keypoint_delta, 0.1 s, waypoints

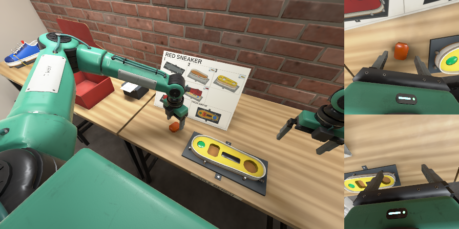R 443 427 258, 0 100 0, 88 0 -48, 110. L 14 518 430, 1 100 0, 67 0 -74, 76. Base. Camera 569, 0 73 68, 100 0 0

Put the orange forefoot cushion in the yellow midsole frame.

R500500500499500499500500501 L499512501491500512511500489 B500500500
